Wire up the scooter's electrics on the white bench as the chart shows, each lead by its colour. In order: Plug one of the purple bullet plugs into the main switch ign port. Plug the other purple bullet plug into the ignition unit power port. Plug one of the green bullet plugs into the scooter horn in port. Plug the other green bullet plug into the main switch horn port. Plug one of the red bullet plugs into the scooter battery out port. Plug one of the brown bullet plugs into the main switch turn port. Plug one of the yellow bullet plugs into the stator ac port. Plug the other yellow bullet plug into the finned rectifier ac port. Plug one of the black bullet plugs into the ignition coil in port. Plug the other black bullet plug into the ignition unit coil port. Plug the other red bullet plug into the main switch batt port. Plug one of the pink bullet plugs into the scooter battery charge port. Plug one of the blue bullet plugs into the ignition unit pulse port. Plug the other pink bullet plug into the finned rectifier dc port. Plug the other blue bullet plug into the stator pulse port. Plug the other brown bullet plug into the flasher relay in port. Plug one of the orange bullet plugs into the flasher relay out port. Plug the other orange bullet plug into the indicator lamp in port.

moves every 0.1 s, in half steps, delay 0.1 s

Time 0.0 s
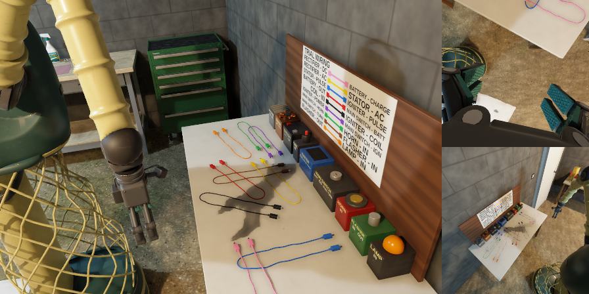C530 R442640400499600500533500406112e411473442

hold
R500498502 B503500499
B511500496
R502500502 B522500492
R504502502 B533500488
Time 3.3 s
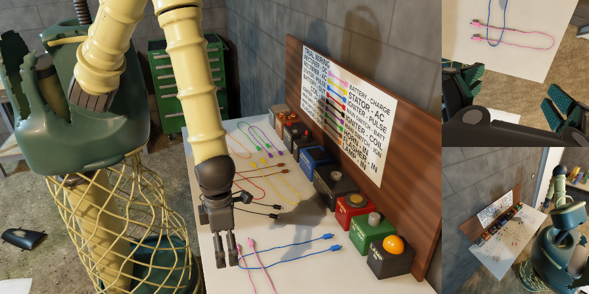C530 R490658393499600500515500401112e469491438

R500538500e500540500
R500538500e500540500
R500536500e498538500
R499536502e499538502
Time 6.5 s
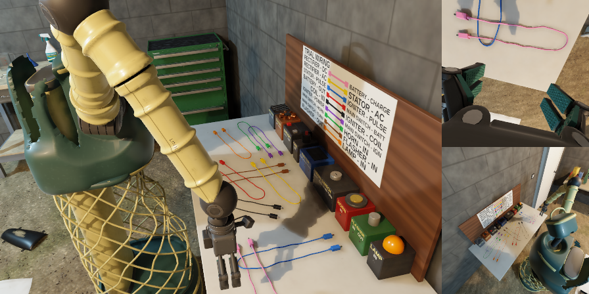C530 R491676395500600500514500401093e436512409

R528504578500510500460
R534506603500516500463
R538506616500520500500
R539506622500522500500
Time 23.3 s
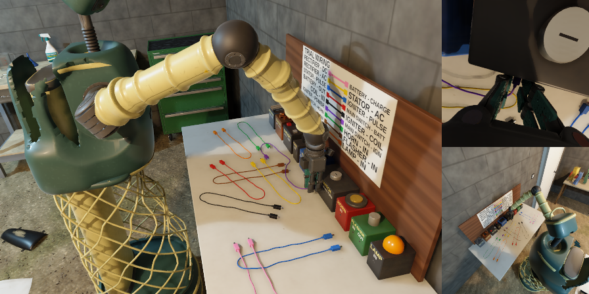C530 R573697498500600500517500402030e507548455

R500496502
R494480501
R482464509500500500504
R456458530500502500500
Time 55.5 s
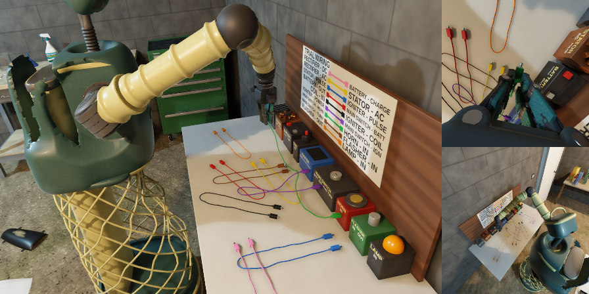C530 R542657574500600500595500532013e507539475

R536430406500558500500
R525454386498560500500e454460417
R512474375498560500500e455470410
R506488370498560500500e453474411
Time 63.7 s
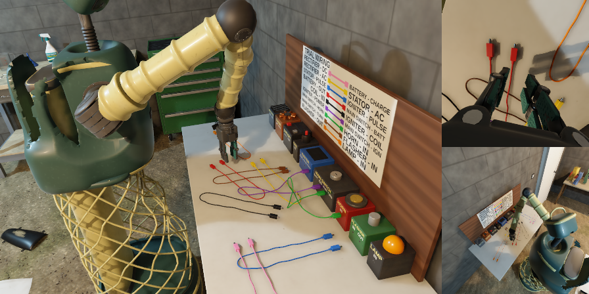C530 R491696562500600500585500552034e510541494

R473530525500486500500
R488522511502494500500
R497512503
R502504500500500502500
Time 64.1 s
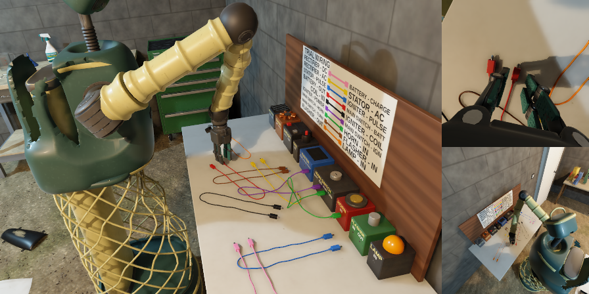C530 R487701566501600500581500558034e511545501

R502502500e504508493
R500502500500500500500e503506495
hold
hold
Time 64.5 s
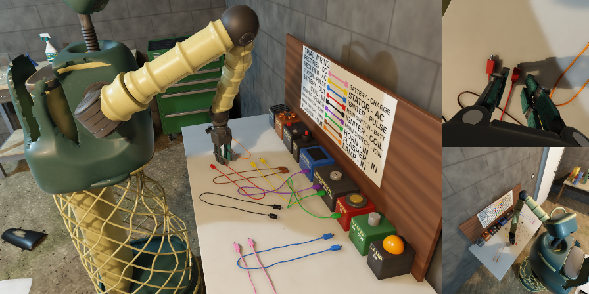C530 R487702566500600500581500558034e512546501

R500498500500500500492
R501500498
R500504494
R502506491500498500500
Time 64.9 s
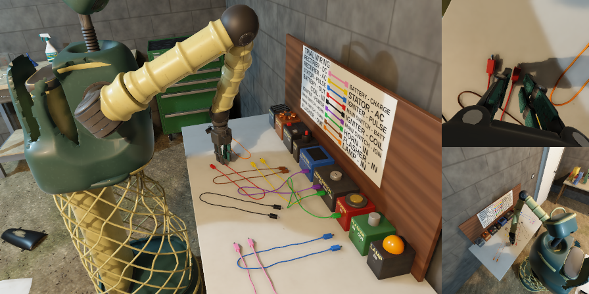C530 R488702565500600500581500558026e512546500

R500508494
R500510498
R500510500
R500510500
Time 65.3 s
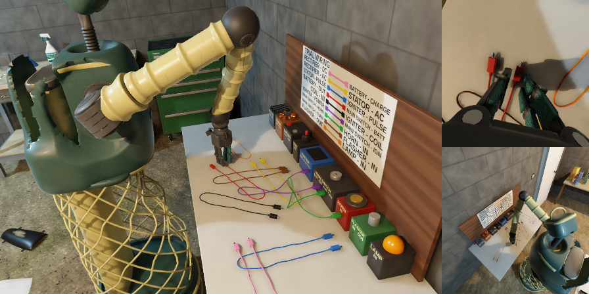C530 R488704564500600500581500559026e512547500

R500510500
R500512500
R500512502
R499510502
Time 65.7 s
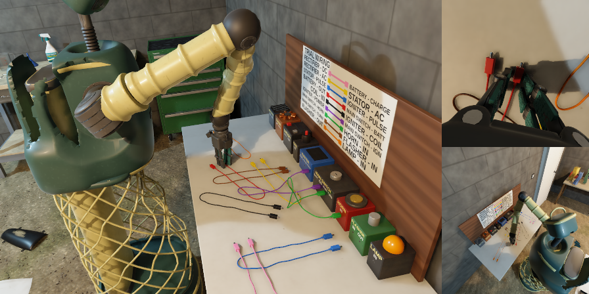C530 R488707564500600500581500559026e513549502

R500500500
hold
hold
hold
hold
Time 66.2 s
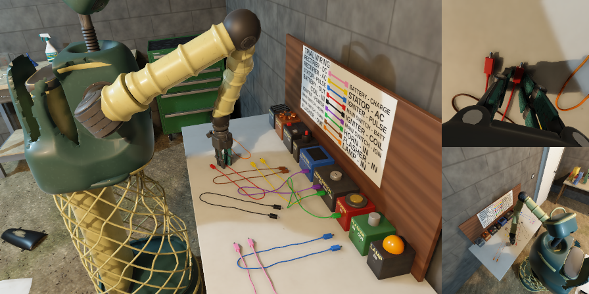C530 R488707564500600500581500559026e513549502

hold
R499500502500500500474
hold
hold
hold
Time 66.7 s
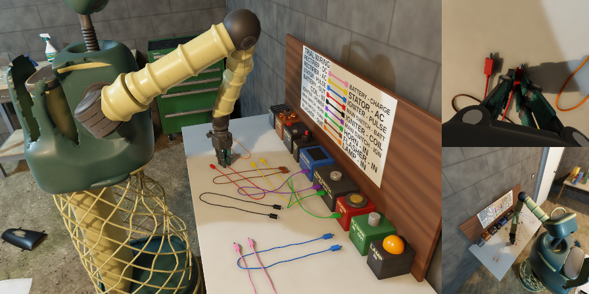C530 R488707564500600500581500559013e513549502

R500498500
R500484500
R498466500
R498438507500506500500e478452477
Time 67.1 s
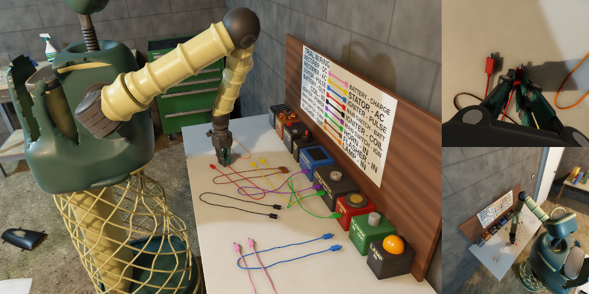C530 R488703564500600500581500559013e512546501

R494414516500514500500e470440471
R487410545500522500500e467442494
R478422576500526500500e472456530
R472446602498528500500e479476565
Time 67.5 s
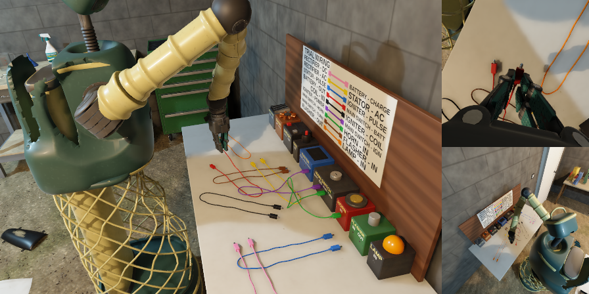C530 R485685574501600500589499546013e505534501

R468466617500528502500e483492587
R468472619500530502500e480496592
R474464616502534500500e477494582
R479450611502536500500e475490566
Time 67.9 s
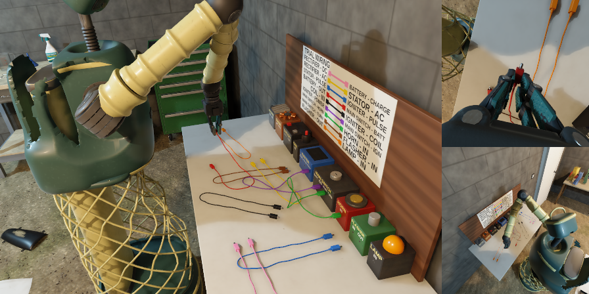C530 R479677599500600499597500524013e500532520

R486438607502536500500e471484555
R493428601500536502500
R499422595500536502500
R503418592502538500500e466474537
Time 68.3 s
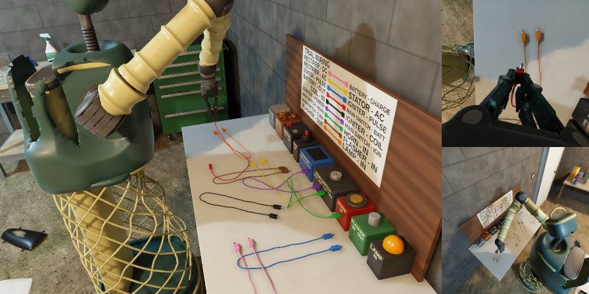C530 R477661622500600499600500496013e494527530

R502416590502540500500e466476537
R519420584500540500500e469482533
R541428572500540500500e477490524
R571462527502540500500e498496499
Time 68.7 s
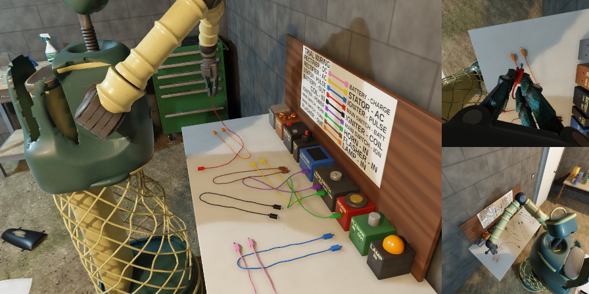C530 R482644640500600499594500466013e487523538

R597500477502540500500e516502473
R608526448502540500500e525508461
R606534438500540500500e525510461
R602538437500538498500e524510463
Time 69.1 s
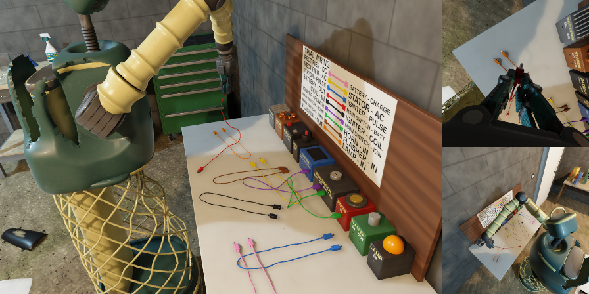C530 R504647631499600500579501439013e492525530

R600540438500538498500e524514465
R592548433500538498500e523516469
R583558427500536500500
R570568425500534500500
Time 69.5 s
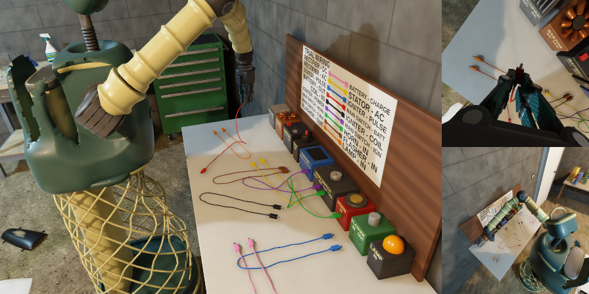C530 R524658616499600500559501419013e498529523

R555578424500534498500
R544584423500532498500e521524484
R538586422500530498500e525530483
R540588422500530498500e523532486
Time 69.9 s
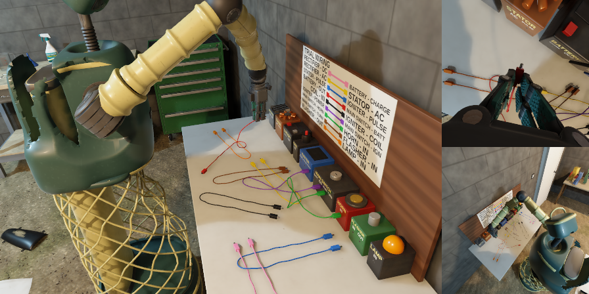C530 R535676599500600500537500407013e503535518

R542586423500528500500e524536488
R544576431500524500500e525540485
R549564440500518498500e527540483
R549546459500512498500
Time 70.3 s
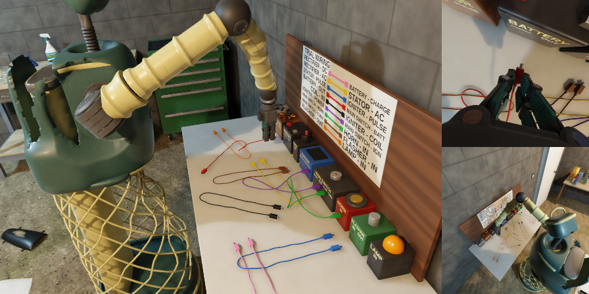C530 R545694584500600500519500402013e509544514

R546526480
R534510496
R516504500
hold
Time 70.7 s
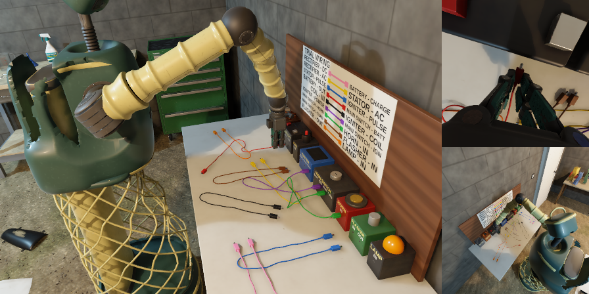C530 R552697581500600500517500401013e512549513

R502498501
hold
hold
hold
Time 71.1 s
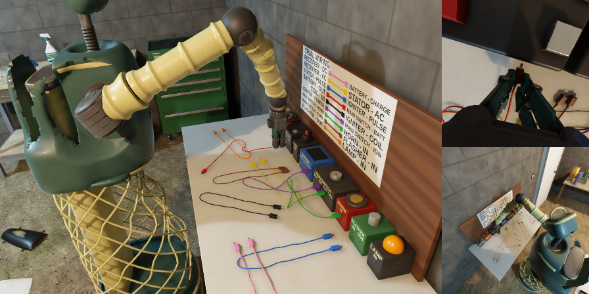C530 R553697581500600500517500401013e512549513

R500498502
R505498505
R510496506
R510498506
R509498504
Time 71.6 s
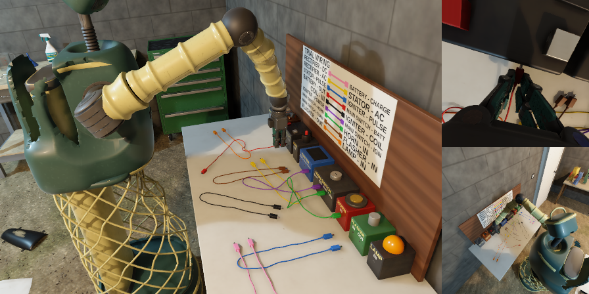C530 R554697582500600500517500402013e512550513

R509500502
R511500501
R513500503
R514498505
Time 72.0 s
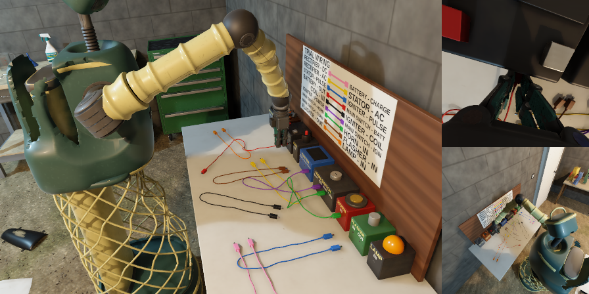C530 R556697582500600500517500401013e513551513

R516498504
R517498504
R517498504
R500500500500500500500
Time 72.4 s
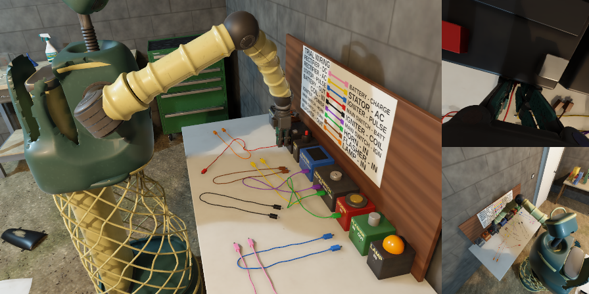C530 R557697583499600500517500401013e513552513

R500500502
R500500502500500498500
hold
hold
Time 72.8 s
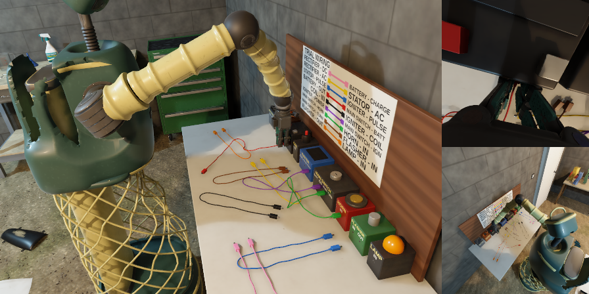C530 R557697583500600499517499401013e513552514

hold
R498498500
R496498501
hold
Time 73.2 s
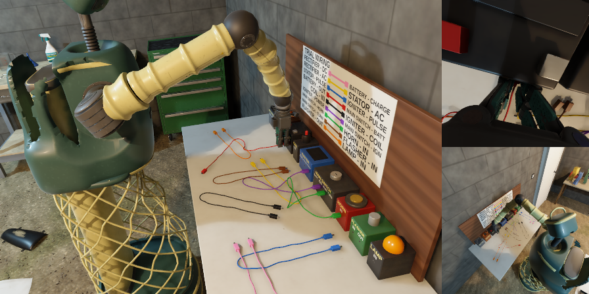C530 R557697583500600499517500401013e513551514

hold
R498498500
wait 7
R500500500500500500517
hold
hold
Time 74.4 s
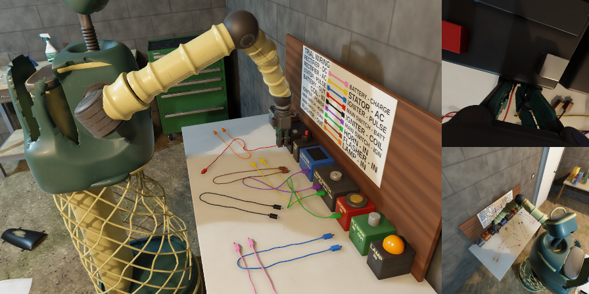C530 R557697583500600499517500401025e513552514

hold
R498494499
R493478498
R483464490502500500504
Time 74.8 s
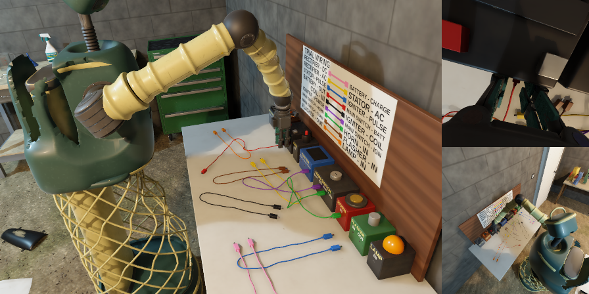C530 R557695582500600500517500401030e512550513

R462458464
R448460435500500500500
R452472407e476442436
R465486387e482456422
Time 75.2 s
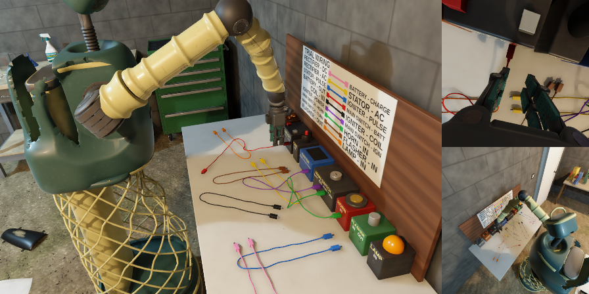C530 R547687569501600500517500401034e507537504

R481500377e489472416
R492514378498502500500e494488421
R497534400
R500552428
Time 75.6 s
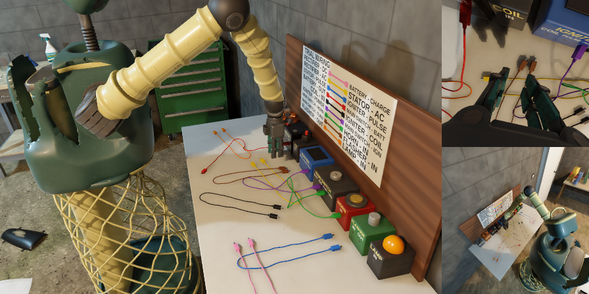C530 R545690544501600500516500401034e505534488

R500558461
R501552487
R500530498
R498512500
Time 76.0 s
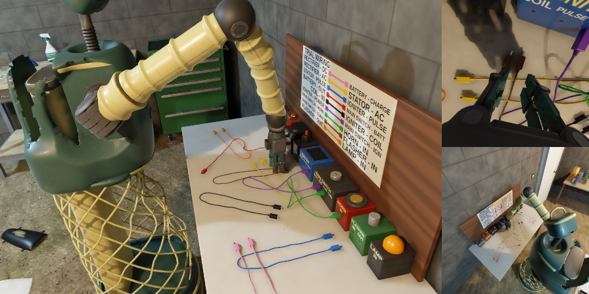C530 R545701539500600500516500401034e509539489

R500504500
hold
hold
hold
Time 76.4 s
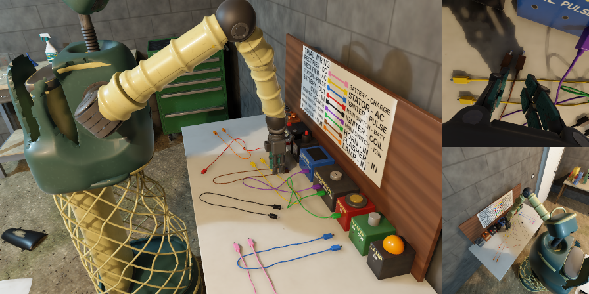C530 R545702539500600500516500401034e509540490

R498498500500500500487
R498502500
R496506501500498500500
R494510501500496500500
